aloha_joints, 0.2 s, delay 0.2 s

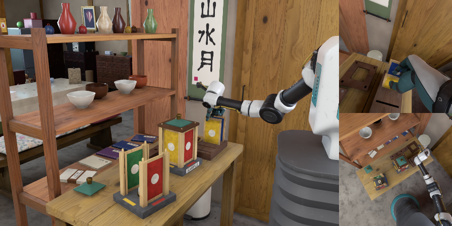R joints 28 38 60 -6 -77 101, 469 -671 174, 33 -11 -94, -32 -95 0, 12, tips 15 24 124, 16 60 125, 6 43 74, -10 40 66, -22 40 59. Torso joints 450. Base. Camera 196 871 640, 30 -91 -27, -95 -31 1
[0.487, 0.664, 1.040, -0.099, -1.337, 1.766, 0.13, 0.015, 0.024, 0.124, 0.016, 0.060, 0.125, 0.006, 0.043, 0.074, -0.010, 0.040, 0.066, -0.022, 0.040, 0.059, 0.450, 0.000, 0.000, 0.000]

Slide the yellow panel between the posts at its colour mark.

[0.487, 0.664, 1.040, -0.099, -1.337, 1.766, 0.09, 0.015, 0.024, 0.124, 0.017, 0.053, 0.125, 0.006, 0.043, 0.073, -0.010, 0.040, 0.066, -0.021, 0.040, 0.058, 0.450, 0.000, 0.000, 0.000]
